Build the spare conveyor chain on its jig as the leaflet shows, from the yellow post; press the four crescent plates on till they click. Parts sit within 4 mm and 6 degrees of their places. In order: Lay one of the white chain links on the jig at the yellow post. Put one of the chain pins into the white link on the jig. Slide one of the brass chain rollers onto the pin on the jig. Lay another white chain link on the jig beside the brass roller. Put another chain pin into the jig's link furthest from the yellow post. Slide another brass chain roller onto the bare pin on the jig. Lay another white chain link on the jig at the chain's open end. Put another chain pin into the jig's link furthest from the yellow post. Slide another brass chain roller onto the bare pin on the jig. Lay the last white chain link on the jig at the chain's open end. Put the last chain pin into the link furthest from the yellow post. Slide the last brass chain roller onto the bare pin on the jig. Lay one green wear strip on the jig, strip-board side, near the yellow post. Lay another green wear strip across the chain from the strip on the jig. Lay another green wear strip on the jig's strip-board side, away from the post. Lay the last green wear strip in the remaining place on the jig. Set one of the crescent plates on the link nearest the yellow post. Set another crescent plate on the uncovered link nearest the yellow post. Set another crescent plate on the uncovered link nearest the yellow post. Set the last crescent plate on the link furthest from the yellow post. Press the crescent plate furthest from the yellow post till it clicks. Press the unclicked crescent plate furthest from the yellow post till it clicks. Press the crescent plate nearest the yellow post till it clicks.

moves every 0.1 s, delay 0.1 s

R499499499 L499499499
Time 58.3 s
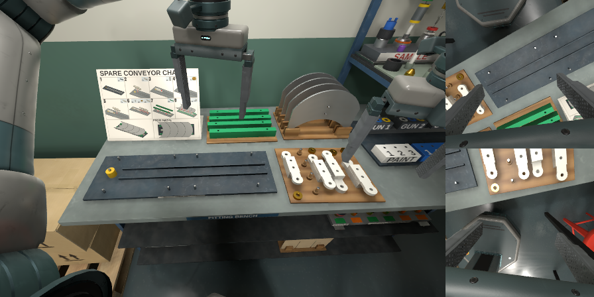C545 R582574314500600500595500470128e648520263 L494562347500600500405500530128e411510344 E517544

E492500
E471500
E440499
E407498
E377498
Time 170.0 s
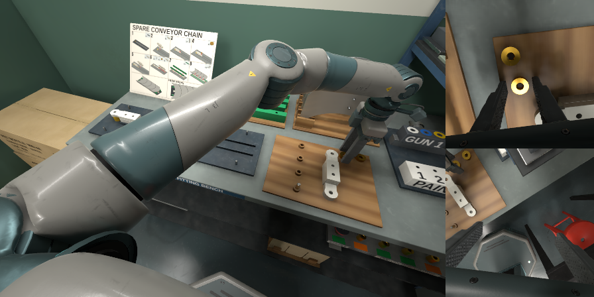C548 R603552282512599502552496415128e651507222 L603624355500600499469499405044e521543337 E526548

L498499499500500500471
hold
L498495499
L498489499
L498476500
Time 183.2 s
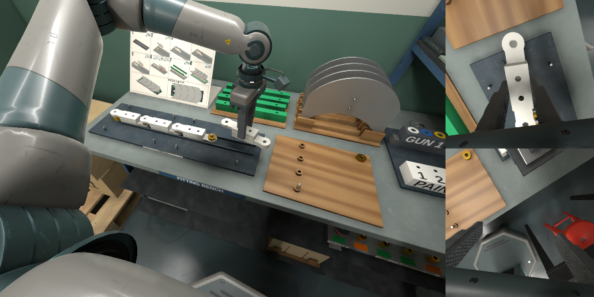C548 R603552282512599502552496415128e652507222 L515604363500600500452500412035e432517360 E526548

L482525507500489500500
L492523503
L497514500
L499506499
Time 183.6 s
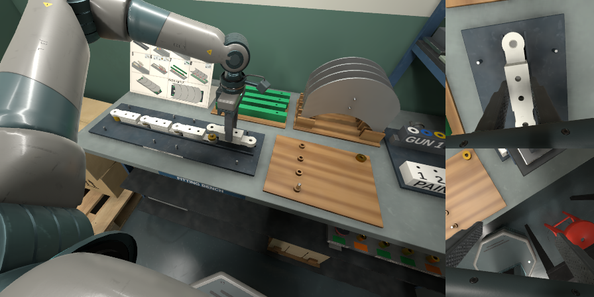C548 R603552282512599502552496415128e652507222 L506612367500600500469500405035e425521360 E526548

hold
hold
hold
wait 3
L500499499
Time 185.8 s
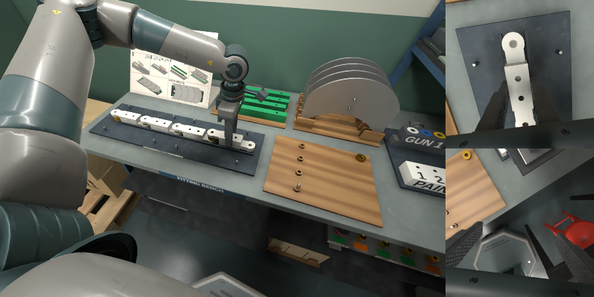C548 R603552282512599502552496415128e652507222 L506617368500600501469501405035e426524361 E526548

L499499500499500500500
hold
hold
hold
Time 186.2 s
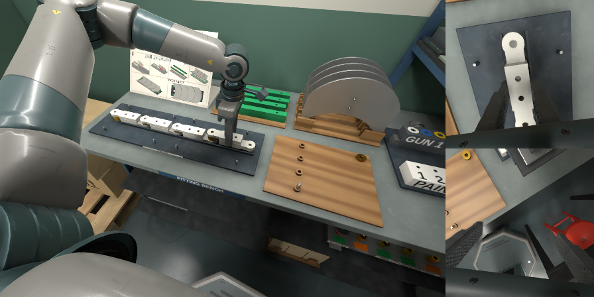C548 R603552282512599502552496415128e652507222 L506617367500600501469501405035e425524361 E526548

hold
L499499498
L499496498
L498493497
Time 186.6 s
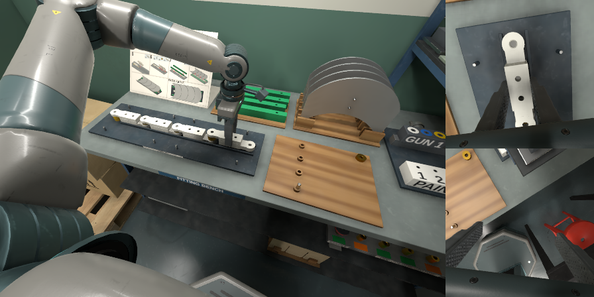C548 R603552282512599502552496415128e652507222 L506617367500600501469501405035e425524361 E526548

hold
hold
hold
hold
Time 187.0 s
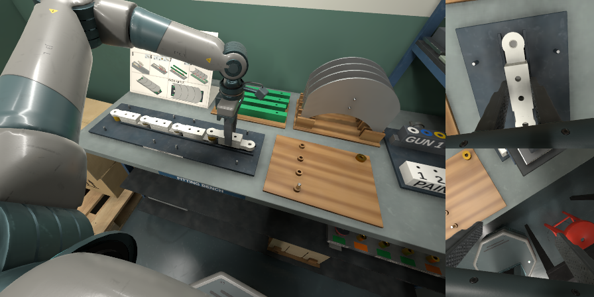C548 R603552282512599502552496415128e652507222 L506616367500600500469500405035e425523361 E526548

hold
L499500500500501501500
L499502500499501501500
L499504500
L500504500
L500503500
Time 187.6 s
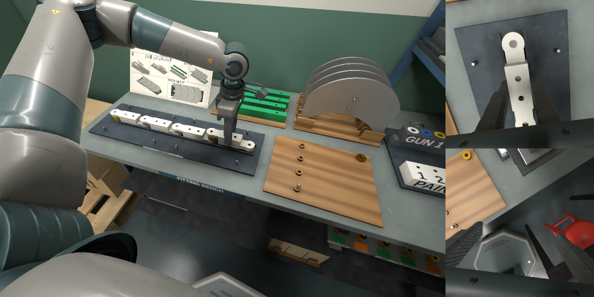C548 R603552282512599502552496415128e652507222 L506616367499600500468499405035e425524361 E526548

L500502501
L500502500
L500503499
L500504499
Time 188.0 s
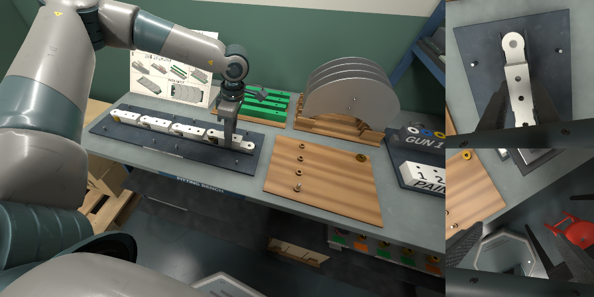C548 R603552282512599502552496415128e652507222 L506618367499600499468499405035e426525361 E526548

L499504499
L499503499
hold
hold
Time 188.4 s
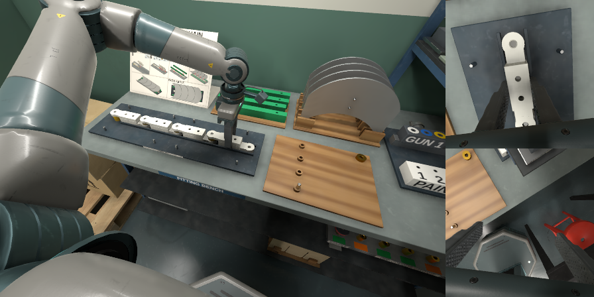C548 R603552282512599502552496415128e652507222 L506619367499600499468499405035e426525361 E526548

L499500499500500501514
hold
hold
hold
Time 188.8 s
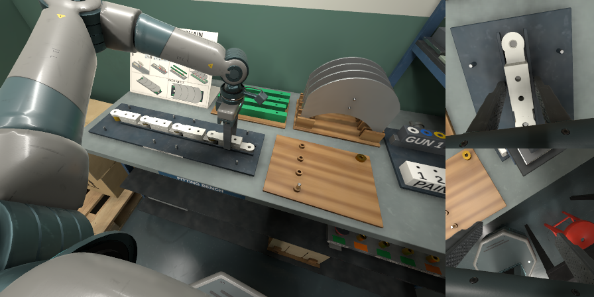C548 R603552282512599502552496415128e652507222 L506620367499600500468499405049e426526362 E526548

L500498499
L500493500
L500485499
L501472498
L505462494e501480495
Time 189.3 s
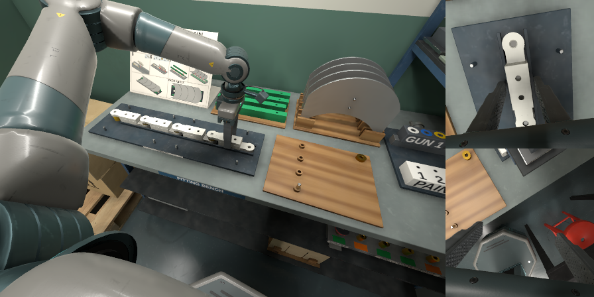C548 R603552282512599502552496415128e652507222 L506618367498600500468499405049e426525361 E526548

L516459484e513475495
L529463473e526474497
L540469463500500500500e539476498
L545474458e546478498
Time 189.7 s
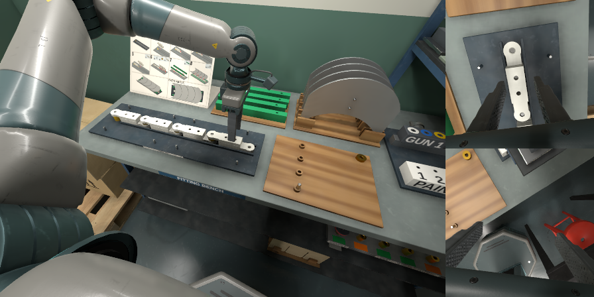C548 R603552282512599502552496415128e652507222 L510606363499600500468499405049e429517360 E526548

L548480456e551481497
L549487454500500499480
L549497454
L549507454
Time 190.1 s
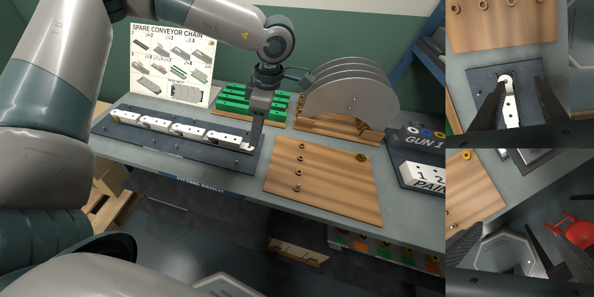C548 R603552282512599502552496415128e652507222 L526598349498600500468499405038e445510359 E526548

L548517455
L546523457e563507493
L543526460500499499500
L537524464
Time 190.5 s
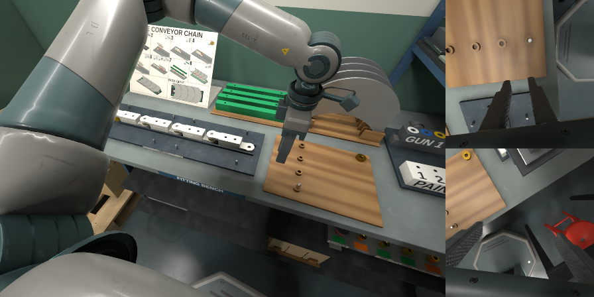C548 R603552282512599502552496415128e652507222 L543603334499600500468500405029e466510357 E526548

L529519472
L519513481
L510507489
hold
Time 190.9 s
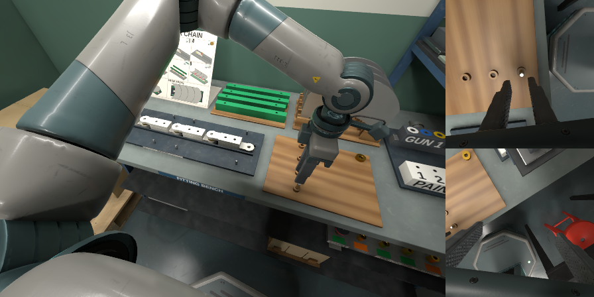C548 R603552282512599502552496415128e652507222 L554610324499600500469500405029e480513354 E526548

hold
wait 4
L498499500
hold
hold
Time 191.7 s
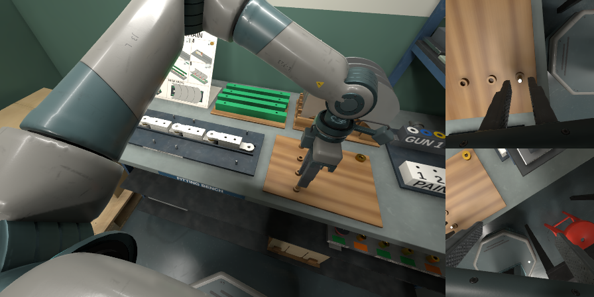C548 R603552282512599502552496415128e652507222 L555611323500600500469500405029e482514354 E526548

hold
L498504500
L498509500
L498517500
L498521500
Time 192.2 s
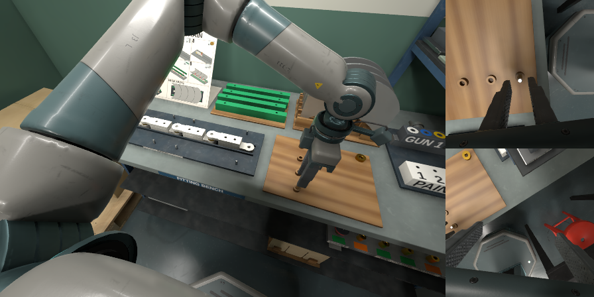C548 R603552282512599502552496415128e652507222 L554612323499600500469500405029e482514354 E526548

L498520499
L498516499
L499509499
L499504500
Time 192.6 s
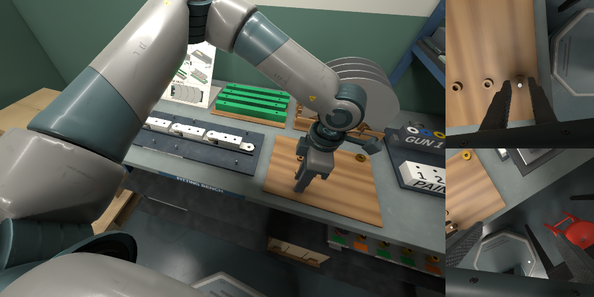C548 R603552282512599502552496415128e652507222 L554619323499600500469500405029e483518355 E526548

hold
hold
hold
L499499499500501499470
hold
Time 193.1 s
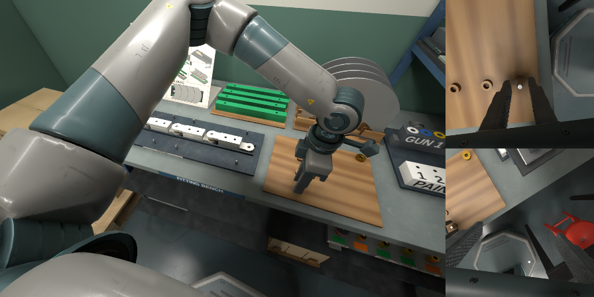C548 R603552282512599502552496415128e652507222 L554620323499600500469500405029e484519356 E526548

hold
L499499500500500500500
L499498500
L499492500
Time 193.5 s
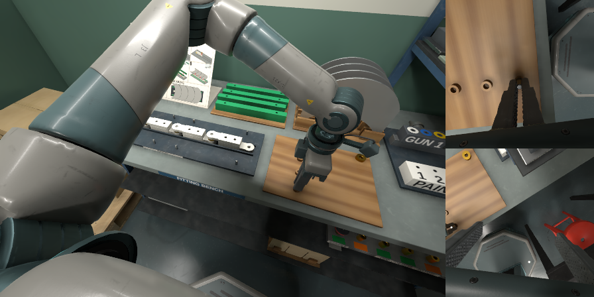C548 R603552282512599502552496415128e652507222 L554620323500600500468500405008e483519356 E526548

L499484499e498489497
L499469500
L497459502
L489460511
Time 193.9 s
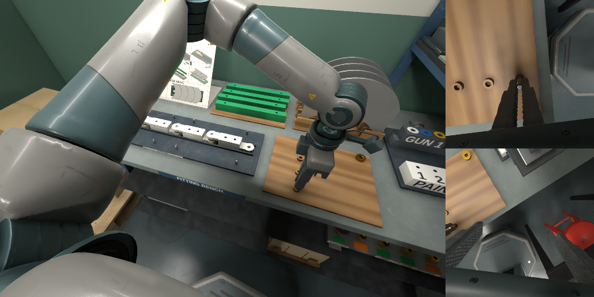C548 R603552282512599502552496415128e652507222 L554616323500600500468500405008e482516355 E526548

L479470523
L467483537
L459492547e448502513
L454497553
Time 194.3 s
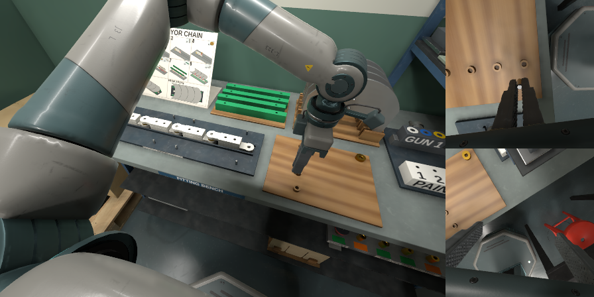C548 R603552282512599502552496415128e652507222 L549605329500600500468500405008e472511356 E526548

L452498555
L453498555
L454500553
L460508545e459513505
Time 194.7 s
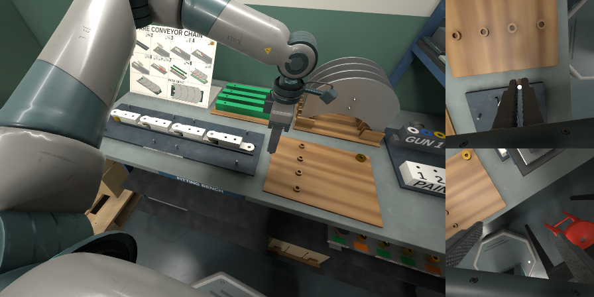C548 R603552282512599502552496415128e652507222 L534604347500600500468500405008e453513360 E526548

L468517535e472514504
L481522521
L491521511
L497514503
